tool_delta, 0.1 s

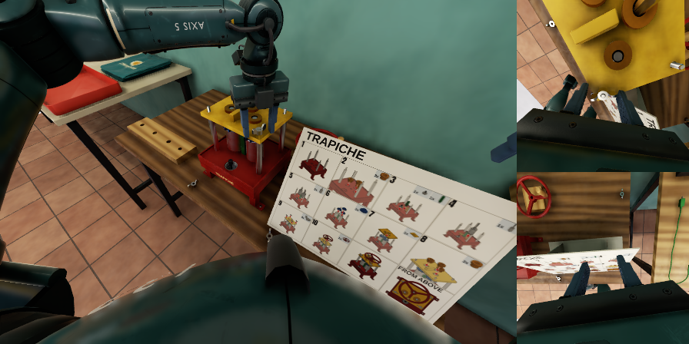R 374 181 187, 11 97 23, 90 0 -44, 50. L 1 269 380, 0 100 0, 96 0 29, 52. Base. Head 6 48. Camera 532, 0 74 67, 100 0 0

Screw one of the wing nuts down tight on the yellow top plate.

R500500500 L500500500500500447500 B500500500 E501500
